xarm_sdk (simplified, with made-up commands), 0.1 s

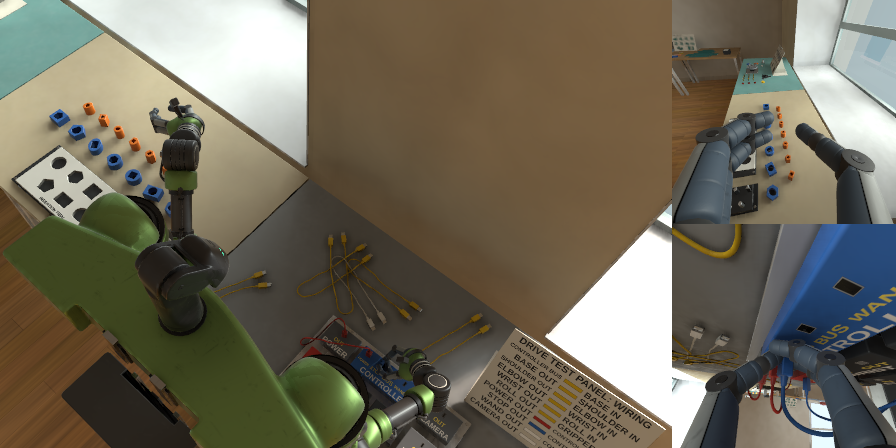R 456 -164 47, -14 60 -79, -90 -41 -15, 0, tips 0 -8 143, 12 -6 140, -12 12 146. L 464 638 510, 15 92 -35, 98 -19 -7, 24, tips 0 21 145, 12 -19 146, -12 -20 147. Base. Camera -119 -361 1762, 42 30 -86, 64 -77 4
right.set_servo_cartesian([455.6, -163.8, 47.4, -169.0, 36.7, -58.6])
right.set_gripper_position(0)
right.move_thumb(0.0, -8.2, 142.9)
right.move_index(11.5, -6.4, 140.0)
right.move_middle(-11.5, 12.4, 145.9)
left.set_servo_cartesian([463.6, 638.2, 509.5, -168.1, -68.9, 67.8])
left.set_gripper_position(163)
left.move_thumb(0.0, 21.4, 145.2)
left.move_index(11.5, -19.4, 146.2)
left.move_middle(-11.5, -20.3, 146.9)
base.move(0.0, 0.0, 0.0)

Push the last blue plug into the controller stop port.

right.set_servo_cartesian([456.5, -164.3, 37.8, -170.2, 41.2, -59.9])
right.move_thumb(0.0, 13.9, 130.5)
right.move_index(11.5, -15.2, 135.5)
right.move_middle(-11.5, -9.5, 136.2)
left.set_servo_cartesian([464.8, 638.2, 509.1, -167.8, -68.8, 67.6])
base.move(0.0, 0.1, 0.0)
